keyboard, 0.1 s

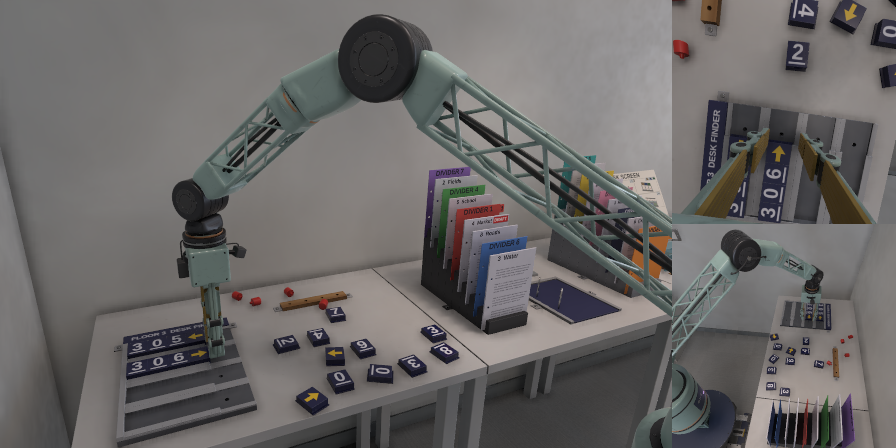R -280 576 898, 0 100 0, 39 0 -92, 59. Base. Camera 639, 0 31 95, 100 0 0

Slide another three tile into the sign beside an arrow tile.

> d26 w5
